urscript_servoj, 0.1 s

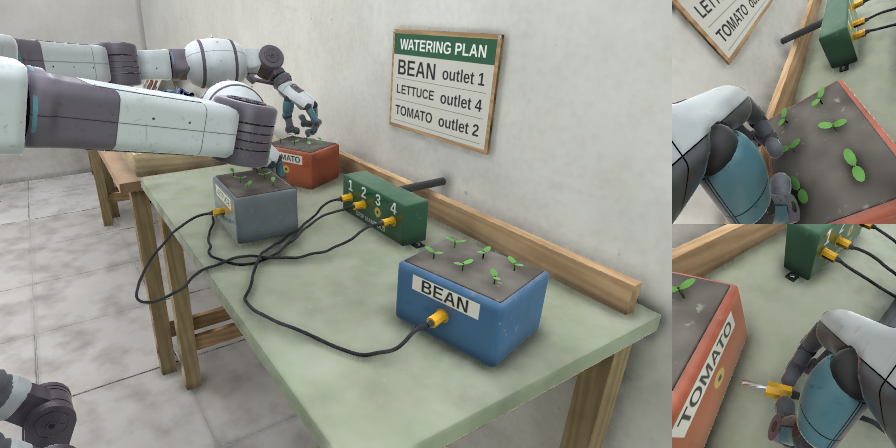R joints 103 -9 -90 72 -132 98 -22, 743 308 860, 25 37 -89, 35 -90 -27, 4, tips 25 39 133, 27 72 136, 9 56 78. L joints 107 47 -78 52 117 -66 -63, 913 421 943, 5 -6 -100, -52 85 -7, 9, tips 23 -37 129, 27 -79 132, 9 -53 89. Torso joints 426. Base. Camera 226 -945 1306, 47 79 -40, 86 -51 0
servoj([1.7994, -0.1489, -1.5644, 1.2602, -2.2976, 1.7152, -0.3809]) # right
rq_move(246) # right
set_thumb([0.025, 0.039, 0.133]) # right
set_index([0.027, 0.072, 0.136]) # right
set_middle([0.009, 0.056, 0.078]) # right
servoj([1.8735, 0.8245, -1.3592, 0.9065, 2.0473, -1.1553, -1.0941]) # left
rq_move(236) # left
set_thumb([0.023, -0.037, 0.129]) # left
set_index([0.027, -0.079, 0.132]) # left
set_middle([0.009, -0.053, 0.089]) # left
set_torso([0.426])
set_base([0.000, 0.000, 0.0000])

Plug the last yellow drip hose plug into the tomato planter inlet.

servoj([1.8041, -0.1708, -1.5650, 1.2005, -2.2968, 1.6898, -0.4096]) # right
rq_move(255) # right
set_thumb([0.026, 0.046, 0.131]) # right
set_index([0.028, 0.066, 0.133]) # right
set_middle([0.009, 0.056, 0.079]) # right
servoj([1.8641, 0.8245, -1.3629, 0.9169, 2.0413, -1.1424, -1.0898]) # left
rq_move(237) # left
set_thumb([0.024, -0.037, 0.132]) # left
set_index([0.026, -0.079, 0.134]) # left
set_middle([0.009, -0.053, 0.085]) # left
set_base([0.000, 0.000, -0.0005])
